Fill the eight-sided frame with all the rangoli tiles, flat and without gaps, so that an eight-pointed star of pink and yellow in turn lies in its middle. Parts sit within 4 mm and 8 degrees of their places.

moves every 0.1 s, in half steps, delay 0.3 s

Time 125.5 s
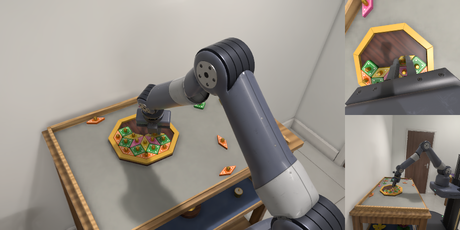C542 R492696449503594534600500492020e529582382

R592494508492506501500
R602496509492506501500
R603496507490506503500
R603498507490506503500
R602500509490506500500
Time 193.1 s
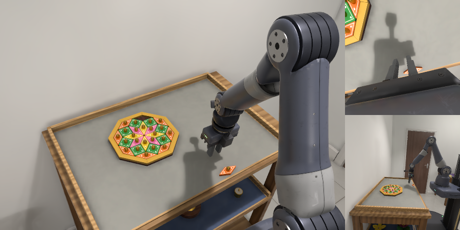C542 R544694421495600507587501549024e559564375

R517506485
hold
hold
hold
hold
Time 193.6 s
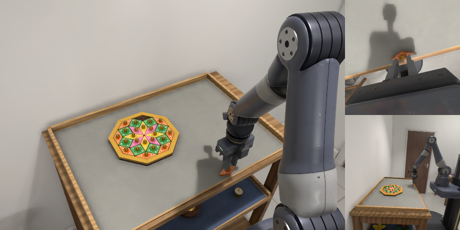C542 R554697411500600500586500551024e563563374

R500516500
R500530500
R500526500
R501512498
hold
hold
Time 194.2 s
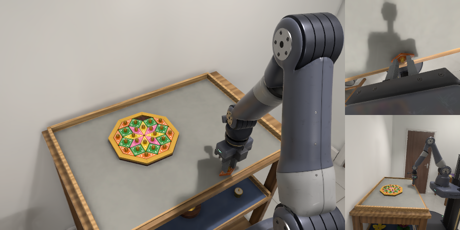C542 R553702411500600500586500551024e562566378

R500500500500500500484
hold
hold
hold
R501494498
R501470498
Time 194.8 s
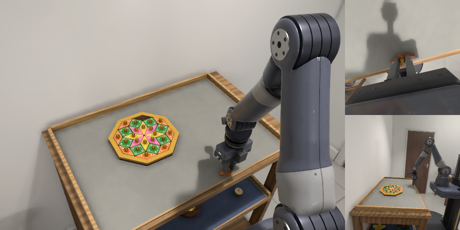C542 R553702411500600500586500551014e561566379

R496446502500502500500
R475452519500506500500
R452474539500510500500
R434488552500512500500
R422490561500512500500
